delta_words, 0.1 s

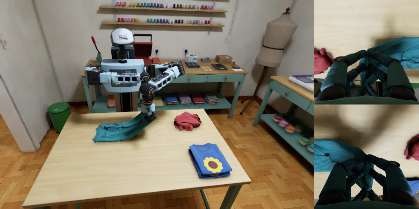R -47 640 969, 6 99 -9, 99 -5 14, 0, tips 18 -9 128, 19 7 128, -19 8 129, -19 -8 128. L -31 640 844, 3 100 9, -99 4 -13, 0, tips 19 10 128, 19 -7 128, -19 -9 129, -19 8 128. Base. Camera 788, 2 53 85, 100 -4 0

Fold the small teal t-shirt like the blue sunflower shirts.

R right 2 up 42 tipright 2t500521488i500469478m500468477r500532477 L right 2 up 43 tipaway 1 tipright 2 close 1t500479488i500530478m500533477r500468477 B500500500
